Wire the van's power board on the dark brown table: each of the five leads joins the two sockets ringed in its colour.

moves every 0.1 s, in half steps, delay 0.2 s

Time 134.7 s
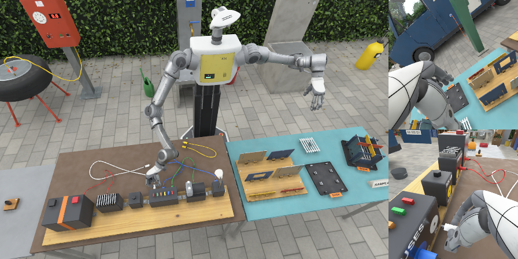C552 R441817378515585449401511489000t518539622i519561623m507549567r489547560e433761490 L677719474500600500486500599104t509510633i525388635m506387635r489387631e688716572

R499498502500500500500t501513495m500500501r500500501
R500498500t501513494
R501496496t501513494r500500501
R503496493t501513494m500500501
R504496491t501513495
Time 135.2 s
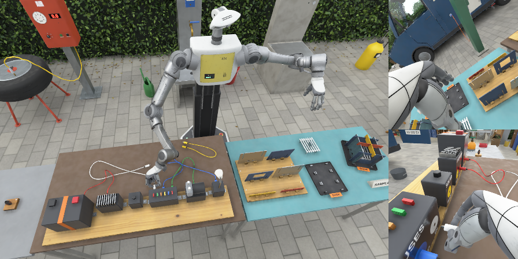C552 R441817377514585449401511490001t518538622i519562623m507549567r489547560e433761490 L677719474500600500486500599104t509510633i525388635m506387635r489387631e688716572

R502498490t501514495
R500498489t501514495
R499498491t501514495
R498498493t501513495
R501498492t501514495
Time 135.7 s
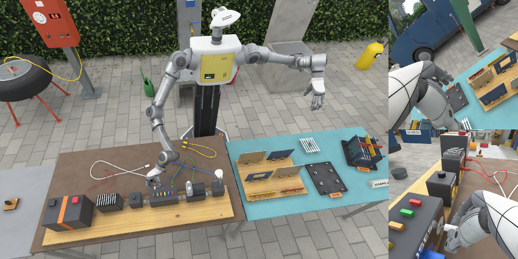C552 R442816374514585449401511490001t518538622i519562623m507549567r489547560e435761487 L677719474500600500486500599104t509510633i525388635m506387635r489387631e688716572

R502500490t501515494i503486492
R501500485t502518492i504483490
R503500480t502521491i504480488
R503500480t503525489i505478486
R503498482t503527487i506476484
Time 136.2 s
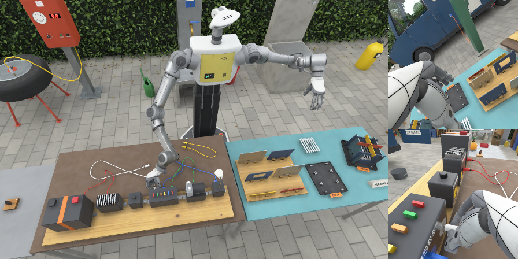C552 R441817373514585449401510490001t518538621i519561623m507549567r489547560e437760485 L677719474500600500486500599104t509510633i525388635m506387635r489387631e688716572

Rt503530485i506473481
Rt503530485
Rt503530485
Rt502523490i504479487
R501498492t501508497i502492496
R501498496t500499500i499500500
R501498498i499500500
R501500503t500499500i499500500
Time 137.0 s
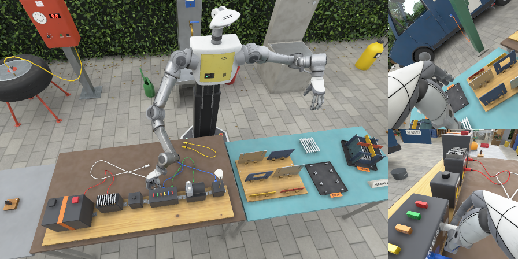C552 R442817371514585449401510490001t518538621i520561622m507549567r489547560e438760484 L677719474500600500486500599104t509510633i525388635m506387635r489387631e688716572

Rt500499500i500500499
R500498504t500497500i500502499
R500494506t499494501i499506500m500499504r500498503
R498488510t499495501i499507501m500498507r500499505
R499472519500498500500t499498501m500498508r500499506
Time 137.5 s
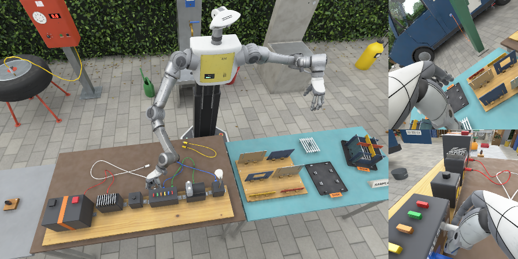C552 R442816371514585449401511490005t517536621i519564622m507549567r489547560e437760484 L677719474500600500486500599104t509510633i525388635m506387635r489387631e688716572

R503460531500496500500i500502501m500499507r500499506e467494520
R524454539500488500500m500500505r501499505
R547458545500476500500m500500504r501498504
R570468548497466501500r500499503
R588482550497458501500r500499502e475502533
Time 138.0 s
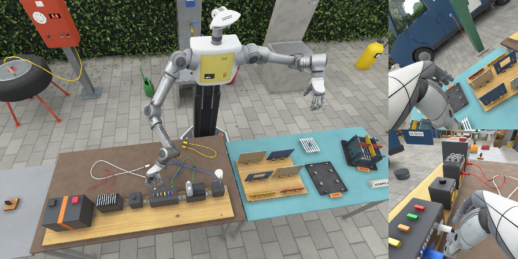C552 R444809377516585450402510486011t517532622i518571624m507547578r489545568e431760489 L677719474500600500486500599104t509510633i525388635m506387635r489387631e688716572

R596490551497454501500e476500529
R598494552497454501500e482500525
R600494553497452501500e486500520
R602494553498452499500e489498513
R602494553500452500500e493498508
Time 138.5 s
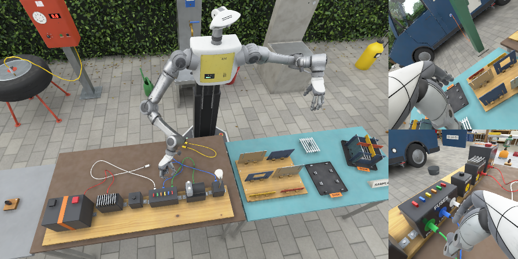C552 R468804391532585457413508451011t517532622i518571624m507547580r489543571e424760499 L677719474500600500486500599104t509510633i525388635m506387635r489387631e688716572

R602494551498452499500e497498501
R601494551498452499500e498496495
R601492551498452499500e502496490
R601488551498452499500e504494484
R601488551498454499500e508494478
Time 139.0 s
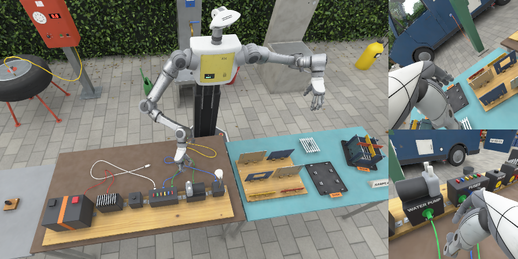C552 R496802405546585473442506419011t517532622i518571624m507547580r489543571e423760501 L677719474500600500486500599104t509510633i525388635m506387635r489387631e688716572

R602488551496454499500e511494472
R601486549497452497500
R601488551499452497500
R601486551499452497500
R601486549496454499500e532486450
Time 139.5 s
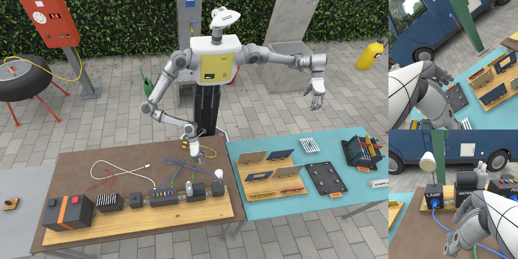C552 R523800420553584492480503402011t517532622i518571624m507547580r489543571e425759495 L677719474500600500486500599104t509510633i525388635m506387635r489387631e689716572

R601486549496454499500
R598486547499456497500
R588488544499460497500
R563490532498470499500
R537494520500480500500
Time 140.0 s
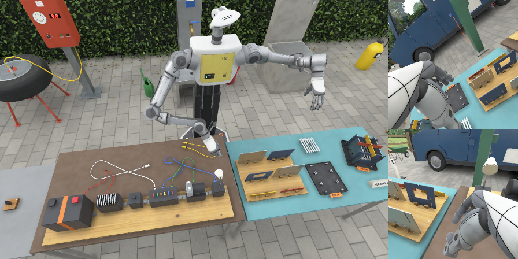C552 R548797432553584510518501402011t517532622i518571624m507547580r489543571e434757483 L677719474500600500486500599104t509510633i525388635m506387635r489387631e688716572

R516496508
R505498504
hold
hold
hold
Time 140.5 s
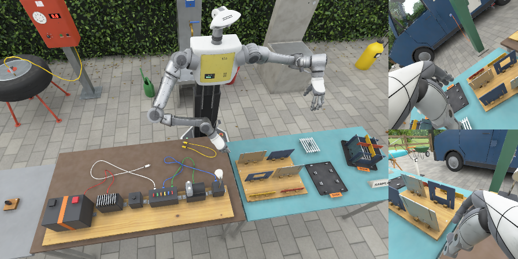C552 R560795439550584520537500407011t517532622i518571624m507547580r489543571e440755477 L677719474500600500486500599104t509510633i525388635m506387635r489387631e688716572

B500496500
B500490500
B500482500
B500475501
B500468501
B500461500
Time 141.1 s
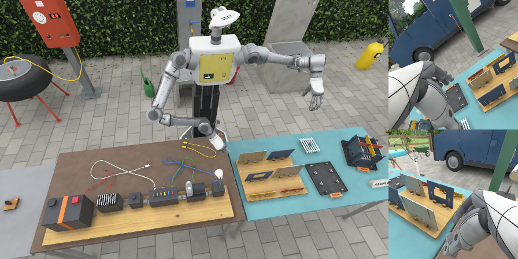C552 R557795438550584520537501407011t517532622i518571624m507547580r489543571e436755477 L674720473499600500486500599104t509510633i525388635m506387635r489387631e685716571

R497498501 B500455500
B500449501
B500444501
B500439501
B500436501
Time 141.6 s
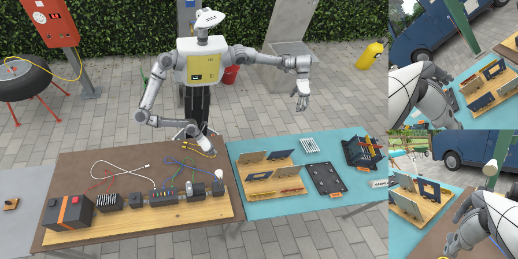C552 R535795435550584520537500407011t517532622i518571624m507547580r489543571e414755473 L652719471500600500486500599104t509510633i525388635m506387635r489387631e663716569

B500433501
B500430501
B500428501
B500428501
B500428501
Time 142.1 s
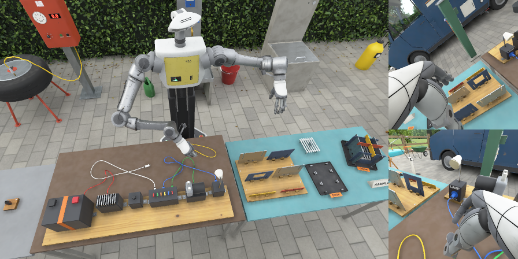C552 R501795430550584521537500407011t517532622i518571624m507547580r489543571e380755468 L618719466500600500485500599104t509510633i525388635m506387635r489387631e628716564

B500428501
B500429501
B500431501
B501434501
B501438501
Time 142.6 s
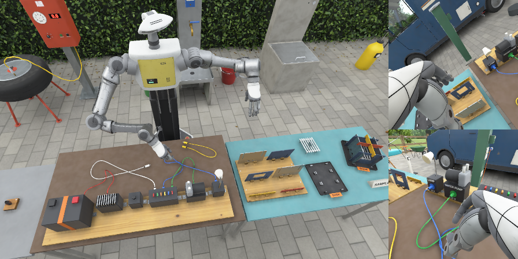C552 R463795424550584521538500407011t517532622i518571624m507547580r489543571e342755462 L579719461500600500485500599104t509510633i525388635m506387635r489387631e590716559

B500443501
B500448501
B500453501
B500459501
B500466500
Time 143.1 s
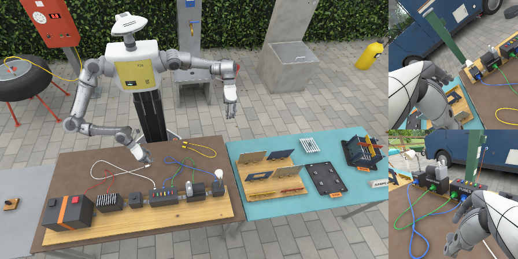C552 R431795419550584521538500407011t517532622i518571624m507547580r489543571e310755456 L547719456500600500485500599104t509510633i525388635m506387635r489387631e558716555

B500472500
B500480500
B500487500
hold
hold
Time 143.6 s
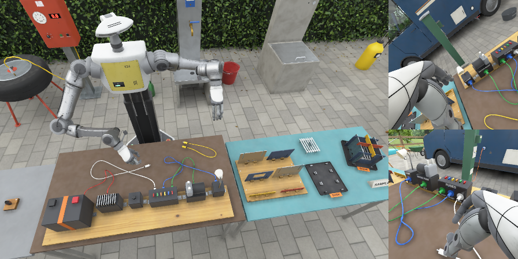C552 R415795417550584521538500408011t517532622i518571624m507547580r489543571e293755453 L531719454500600500484500599104t509510633i525388635m506387635r489387631e541716552

hold
hold
hold
hold
hold
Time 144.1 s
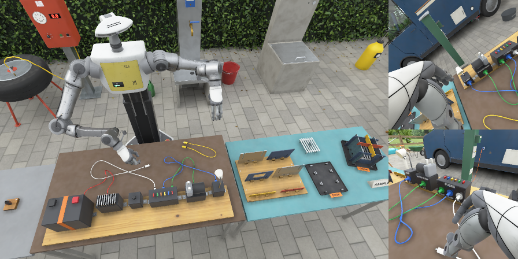C552 R414795417550584521538500408011t517532622i518571624m507547580r489543571e292755453 L530720454500600500484500599104t509510633i525388635m506387635r489387631e539716552

hold
hold
hold
R497514503
R497534503
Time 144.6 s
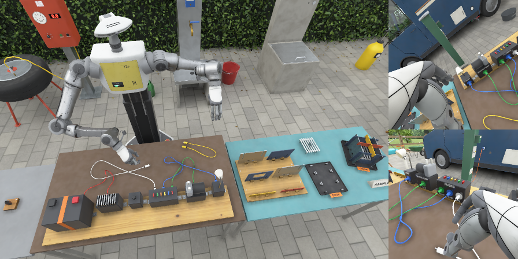C552 R413795417550584521538500408011t517532622i518571624m507547580r489543571e292755453 L530719454500600500484500599104t509510633i525388635m506387635r489387631e539716552

R496558505
R496578505498502499500
R496586505
R496584505e518532532
R496562505
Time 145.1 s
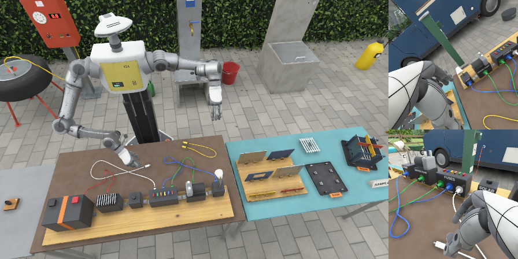C552 R413807417550584521538500407011t517532622i518571624m507547580r489543571e294761459 L529719454500600500484500599104t509510633i525388635m506387635r489387631e539716552

R497540503
R499518504
hold
R497498501
hold
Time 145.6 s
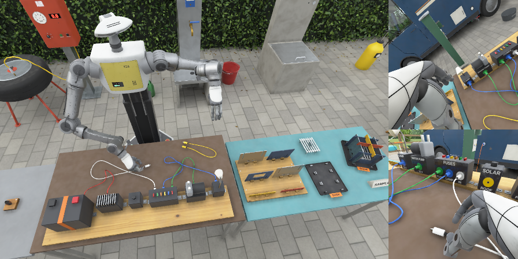C552 R413822418550584520538500407011t517532622i518571624m507547580r489543571e297767465 L529719454500600500484500599104t509510633i525388635m506387635r489387631e539716552

hold
hold
R496498500
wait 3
R506502507500502500500
R515508510
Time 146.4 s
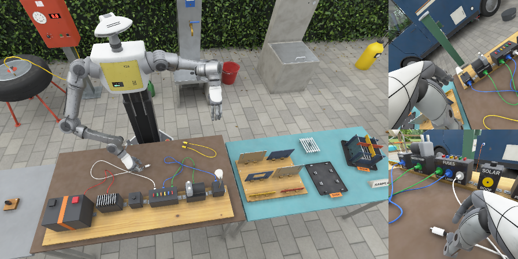C552 R412822418550584520537500407011t517532622i518571624m507547580r489543571e296767465 L529719454500600500484500599104t509510633i525388635m506387635r489387631e539716552

R526516512500502500500
R531520514500504500500
R526524512
R514524509
R505518504
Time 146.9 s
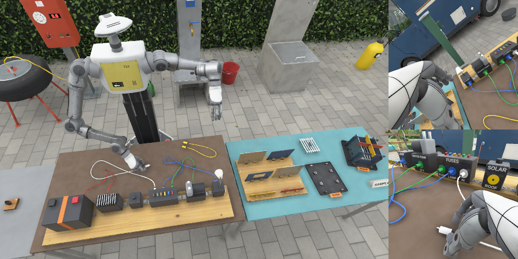C552 R418825420551584519536500407011t517532622i518571624m507547580r489543571e302771468 L530719454500600500484500599104t509510633i525388635m506387635r489387631e539716552

R499512502
hold
Rt500499500
Rt500499501
hold
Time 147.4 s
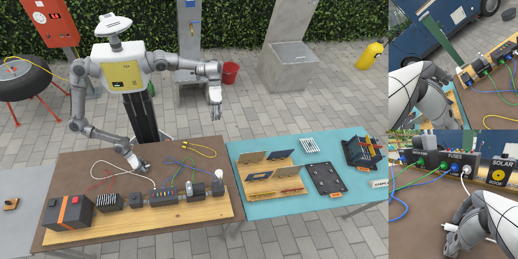C552 R420829421551584519535500406010t517532622i518571623m507547580r489543571e305773470 L529719454500600500484500599104t509510633i525388635m506387635r489387631e539716552

Rt500500501i499499501
Rt501504501i500496501
hold
Rt501504500i501495500
Rt501505500i501495500
Ri500495500
Rt500499500i499500500
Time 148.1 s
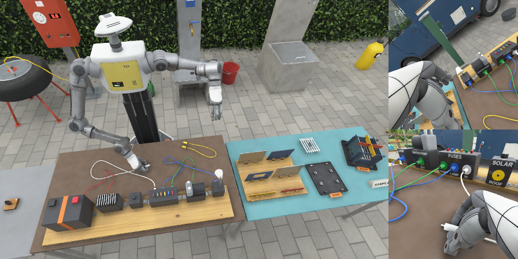C552 R420829420551584519535500406005t517535622i519566624m507547580r489543571e305773470 L529719454500600500484500599104t509510633i525388635m506387635r489387631e539716552

Rt501510496i502489494m500500498r500500498
Rt502522490i504479487m500500497r500500497
Rt503531485i506472481m500500496r500500497
R497502501t503529486m500500496r500500497
Rt503529486m500500497r500500497
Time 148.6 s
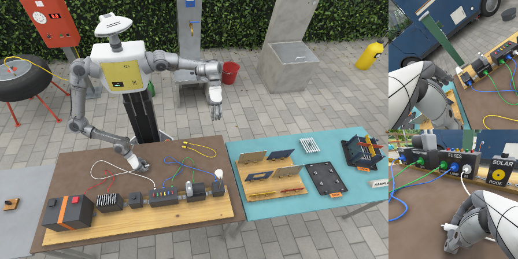C552 R420830421551584519535500406000t518538621i520562622m507547578r489543570e305773470 L530719454500600500484500599104t509510633i525388635m506387635r489387631e539716552

Rt503529486m500500497r500500497
Rt503529486m500500497r500500497
Rt503529486m500500497r500501497
Rt503529485m500500497r500501497
Rt503529485m500500497
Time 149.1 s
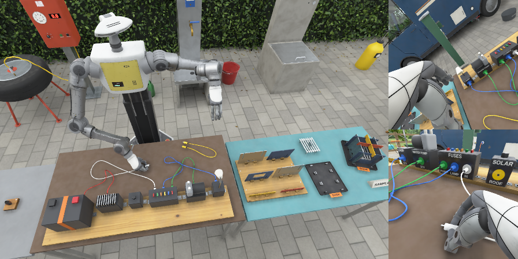C552 R420830421551584519535500406000t518539621i520562622m507547573r489543565e305773470 L529719454500600500484500599104t509510633i525388635m506387635r489387631e539716552

R497496501t503529485m500501498r500501498
R496486500t503529486m500501498
R490466498501504498500t503527487i505475484r500501499e486490491
R481448495501510498500t502522490i504480488m500501498r500501498e478488492
R461438485500518500500t501517493i503484492m500501498
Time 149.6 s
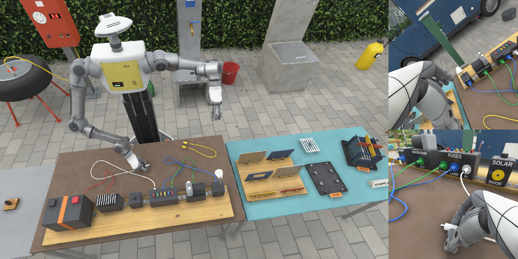C552 R420829421551584519535500406000t518539621i519561622m507548569r489545561e305773470 L530719453500600500484500599104t509510633i525388635m506387635r489387631e539716552

R443434476502526501500t501516494i503485493r500501499
R427436468502534501500t502519492i504482490
R418444463502538501500t502522490i504479487m500500501e464496523
R412460461502542501500t503526487i502477484e469498527
R407478457502544501500t503528486i506475483e477504532
